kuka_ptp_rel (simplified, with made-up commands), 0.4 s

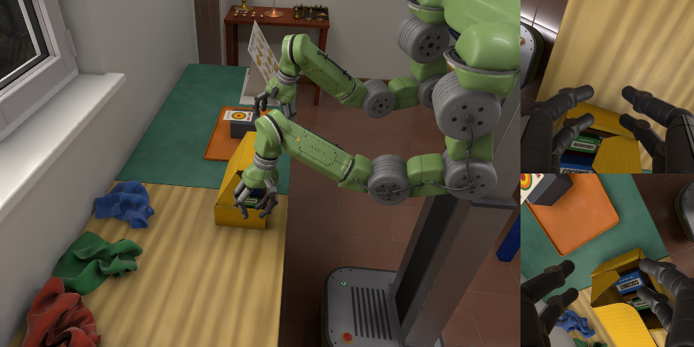R joints -13 -25 92 62 52 -152 -80, 497 -151 245, 26 -13 -96, -83 47 -29, 71, tips 18 -44 146, 18 44 146, -18 44 147, -18 -44 146. L joints -8 -21 77 59 40 -133 -102, 516 178 140, 18 13 -97, 90 39 22, 30, tips 18 23 146, 18 -23 146, -18 -23 146, -18 23 147. Torso joints 725. Base. Camera 423 941 877, 8 -78 -62, -99 -11 2

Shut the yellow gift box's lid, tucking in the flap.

R: PTP_REL {A1 -2.66, A2 27.41, A3 -8.00, A4 -24.61, A5 14.53, A6 -7.44, A7 -5.88}
R: GRIP(71.4)
L: PTP_REL {A1 2.91, A2 1.11, A3 -0.50, A4 -1.35, A5 6.38, A6 0.56, A7 -5.54}
